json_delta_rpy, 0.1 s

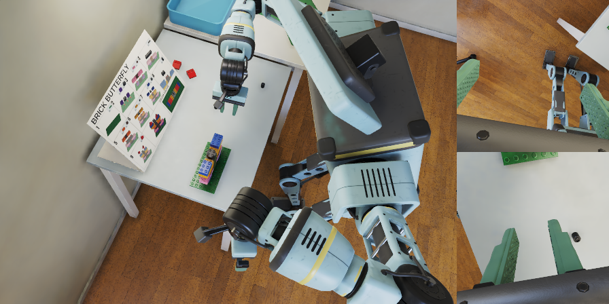R 383 -174 899, 1 4 -100, 96 -28 0, 33. L 386 355 1177, 0 0 -100, 0 -100 0, 110. Base. Camera 458 553 2023, -6 -45 -89, -100 2 5

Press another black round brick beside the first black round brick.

{"right": {"position": {"x": -9.8, "y": -19.9, "z": -9.6}, "rotation": {"roll": 0.8, "pitch": -0.3, "yaw": 1.5}}}
